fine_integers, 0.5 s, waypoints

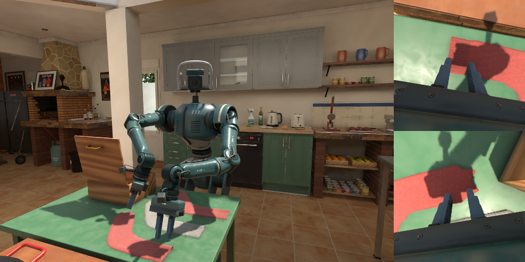R 549 -12 56, 24 -28 -93, -73 -68 1, 29. L 656 269 53, 33 4 -94, 14 -99 0, 29. Base. Camera 1189 751 498, -83 -54 -13, -54 84 -1
54924,-1186,5572,26902,-11725,5099,2850,65552,26948,5346,-30680,-2197,-5282,2934,0,0,0

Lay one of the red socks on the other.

56146,-2314,1641,26886,-11741,5280,2850,67045,27266,1411,-30694,-2057,-5351,2934,-64,31,1
